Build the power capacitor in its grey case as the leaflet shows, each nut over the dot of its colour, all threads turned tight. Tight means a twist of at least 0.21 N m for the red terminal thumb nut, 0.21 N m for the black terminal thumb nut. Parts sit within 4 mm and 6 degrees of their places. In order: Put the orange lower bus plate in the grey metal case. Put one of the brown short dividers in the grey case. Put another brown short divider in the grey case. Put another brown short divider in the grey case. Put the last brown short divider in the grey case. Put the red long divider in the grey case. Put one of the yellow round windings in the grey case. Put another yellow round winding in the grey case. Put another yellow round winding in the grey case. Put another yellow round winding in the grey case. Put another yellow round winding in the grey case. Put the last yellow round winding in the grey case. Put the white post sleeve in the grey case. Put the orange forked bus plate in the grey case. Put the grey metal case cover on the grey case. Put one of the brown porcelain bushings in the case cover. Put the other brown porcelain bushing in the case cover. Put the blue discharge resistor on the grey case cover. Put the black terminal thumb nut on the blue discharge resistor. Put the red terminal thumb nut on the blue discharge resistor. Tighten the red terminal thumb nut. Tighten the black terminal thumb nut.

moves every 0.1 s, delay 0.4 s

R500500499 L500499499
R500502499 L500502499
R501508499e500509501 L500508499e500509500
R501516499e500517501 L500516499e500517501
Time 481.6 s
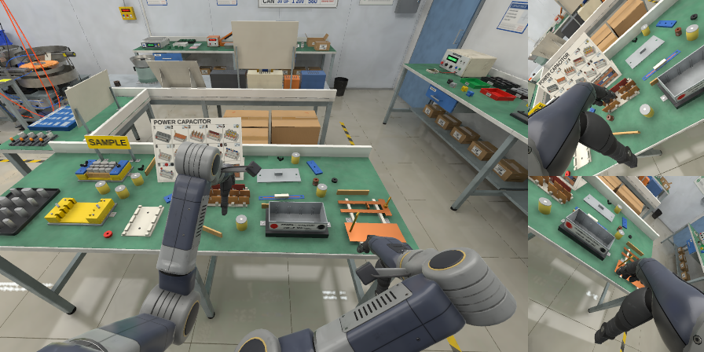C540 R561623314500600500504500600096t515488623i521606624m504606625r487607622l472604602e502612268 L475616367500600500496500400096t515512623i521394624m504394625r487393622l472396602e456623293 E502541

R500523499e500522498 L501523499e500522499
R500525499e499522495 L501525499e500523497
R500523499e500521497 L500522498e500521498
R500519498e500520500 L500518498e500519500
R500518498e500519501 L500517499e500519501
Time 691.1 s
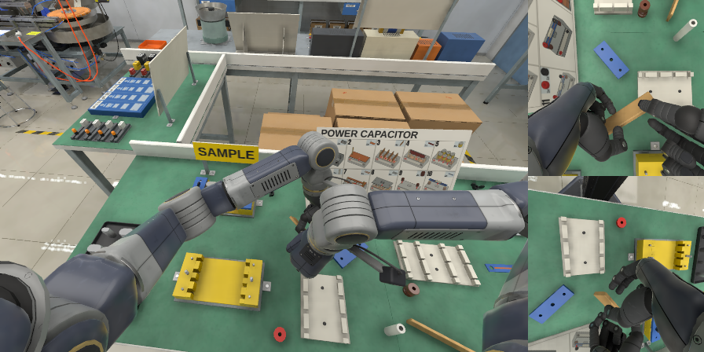C549 R533628304534578552439561449026t515526624i524567625m507567625r490540566l479539560e605569296 L529637316455573449424438479013t516472607i517435608m506455562r490457556l478458551e461604314 E506550

R500503501t500506500i500495500m500495500
R501504502i500495500
R501504502t500505500i500495500m500495500
Rt500504500i500495500m500495500
Rt500504500i500495500m500495500
Rt500505500i500494500m500495500
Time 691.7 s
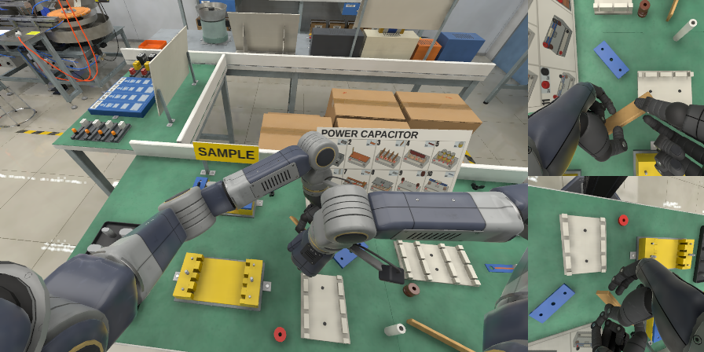C549 R534630305534578552439561449018t515531625i524564625m507564625r490540566l479539560e605570295 L529637316455573449424439479013t516472607i517435608m506455562r490457556l478458551e461604314 E506550

Rt500505500i500494500m500495500
Rt500503500i500494500m500495500
Rt500505498i499497499m500498499l500500499
Rt501514495i498495497m499496497r500500498l500500498
Rt502522491i497492496m499493495r500500497l501500497
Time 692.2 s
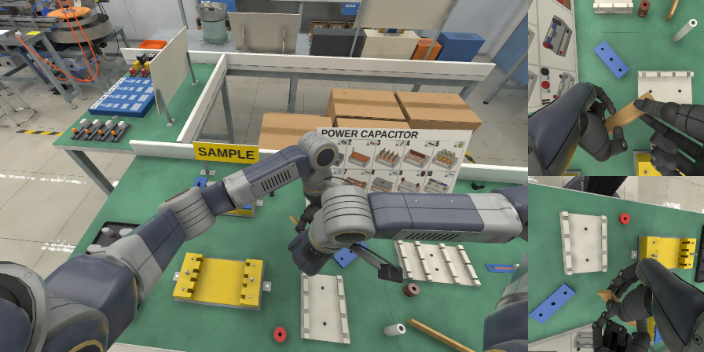C549 R534631305534578552439561449005t515536625i524557626m507557625r490540566l479539560e606570295 L529637316455573449424438479013t517472607i517435608m506455562r490457556l478458551e461604314 E506550

Rt502522491i497490496m499491495
R499500499m499490495r500500497l501501497
Ri498489495r500500497
Rl500500498
Rr500500497l500500498 Lt500497499i501506497
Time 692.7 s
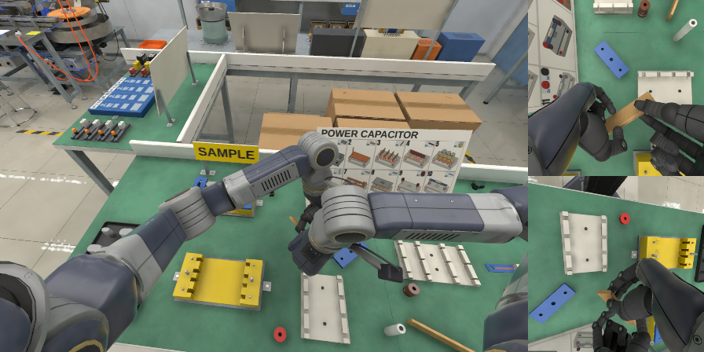C549 R534631305534578552439561449002t515538624i524555626m506556625r490540564l479539558e606570295 L529637316455573449424439479013t516473607i517435608m506455562r490457556l478458551e461604314 E506550

Lt500499500i500502499
Ri498489496r500501497l500501498 Lt500501500i500499500
Lt500502500i500498500
Rl500501498 Lt500504501i500497500
Rr499501498 Lt499505500i499495500
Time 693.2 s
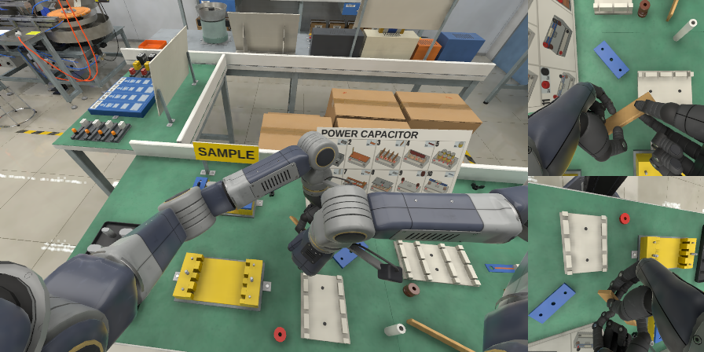C549 R534631305534578552439561449002t515538624i524555625m506555625r490540560l479540554e606570295 L529637316455573449424439479013t516473607i517435608m506455562r490457556l478458551e461604314 E506550

Lt500508499i499491499m500501505r500502504l501502504
Lt500506499i499493499m500502507r500501503l500501503
Rr500502499l500501499 Lm500501508r500502507l501502506
Lt500501500m500500506r500501504
Lm500500505r500500504l500500503
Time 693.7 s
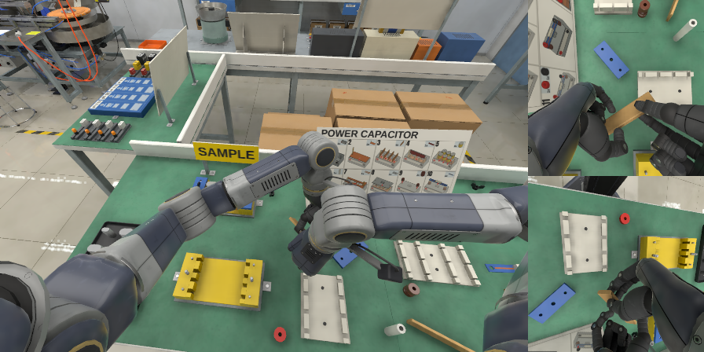C549 R534631305534578552439561449001t515538624i524555625m506555625r490541557l478541552e605570295 L529637316455573449424439479018t516476607i517431609m506455562r490457556l478458551e461604314 E506550

Lr500500502l500500502
L500499500r500500502l500500502
L503494503r500500502
L506488507r500500502
L507485509r500501501l501500501
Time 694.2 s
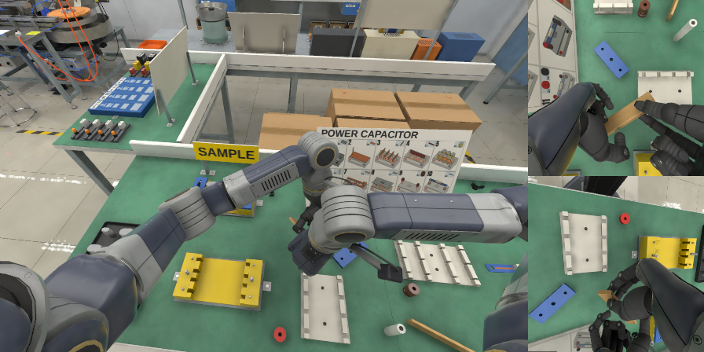C549 R534631305534578552439561449001t515538624i524555625m506555625r490543556l478542551e605570295 L529637316455573449424438479027t516482606i516424608m506457573r490459563l478460557e461604314 E506550

L505484510r500501501
L497484513
L487485515
L477485518e485490508
L469485519501500499500e474487511
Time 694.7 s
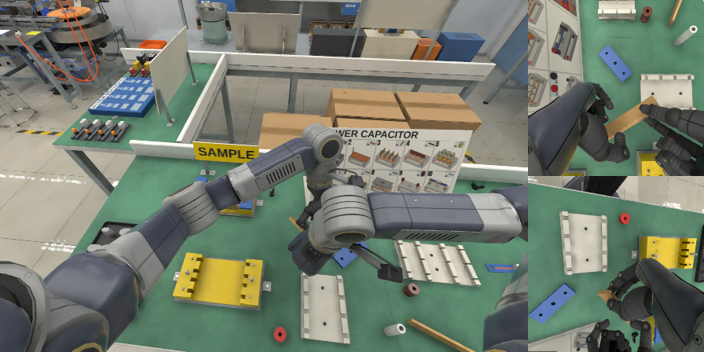C549 R534631305535578552439561449001t515538624i524555625m506555625r490543556l478542551e605570295 L532632320455573449424438479026t516482606i516424608m506457574r490459566l479461559e465599316 E506550

L463486515503500498500e461485512
L459487508505500496500e449485509
L455488498509500492500e436490500
R498500500500501501500 L452491490513499489500e432505486
R494503507501506506500 L451493484514500488500e436518473
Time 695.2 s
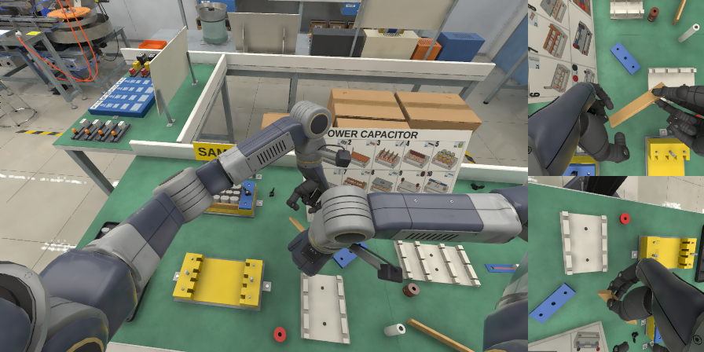C549 R534631305534578552439561449001t515538624i524555625m506555625r490543556l478542551e605571295 L521624329456574450423440478026t516482606i516424608m506457574r490460566l479461560e453593321 E506550

R489506515502511512500 L451493482514500487500e442523464
R487508518502514515500 L452493483514500487500e446525455
R487508519502515516500 L452494484514500488500e453526446
R487508519503514516500 L452494483513500488500
R488508518503514516500 L452494483513500489500
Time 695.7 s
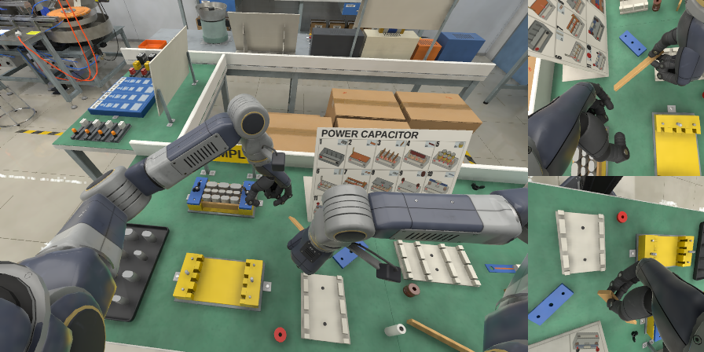C549 R533632307533579551435559452001t515538624i524555625m506555625r490543556l478542551e607572294 L499620328469588465415458468026t516482606i516424608m506457574r490460566l479461560e425594315 E506550

R488508517503514516500 L458495485512500490500
R488509518503514516500 L467496488510500492500
R488509519502514516500 L481498493506500496500
R490508519502514516500
R492508520503514515500
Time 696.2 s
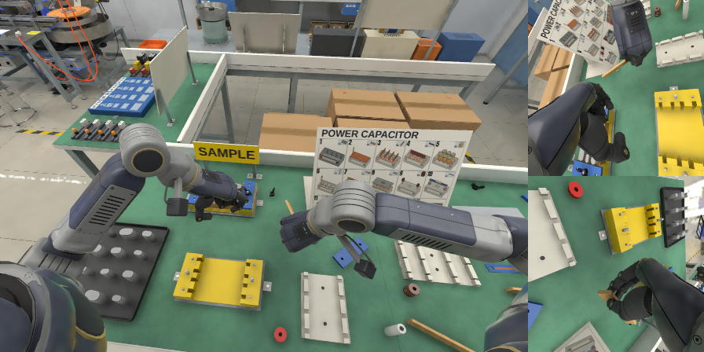C549 R525637319521586546409534478001t515538624i524555625m506555625r490543556l478542551e611587283 L472617319494600493409492460026t516482606i516424608m506457574r490460566l479461560e401613276 E506550

R494508520503513514500
R495507521502508509500
R496507522e494501509
R498507523e495494515
R500507523
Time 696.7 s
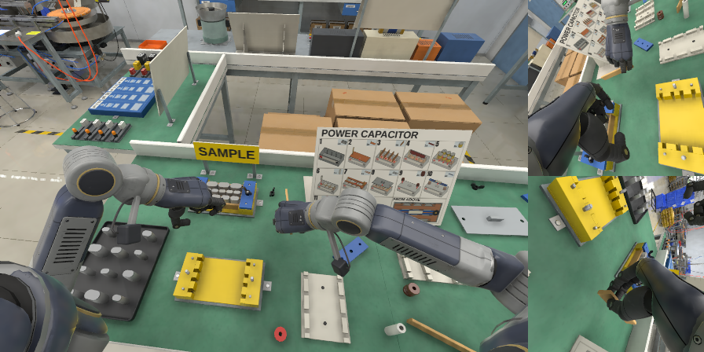C549 R519642330508588546400506505001t515538624i524555625m506555625r490543556l478542551e609602272 L465616317500600501409500460026t516482606i516424608m506457574r490460566l479461560e401616267 E506550

R501506523
R503505523
R503505523
R503506523t503521491i497488495
R502506523
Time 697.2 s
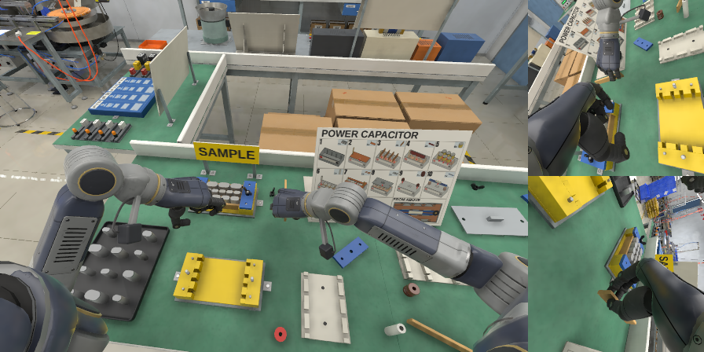C549 R517647343505588546400501510001t515538624i524555625m506555625r490543556l478542551e606601278 L465617318500600501409500460026t516482606i516424608m506457574r490460566l479461560e401616267 E506550

R502505520
R502502512
R501500503
hold
hold
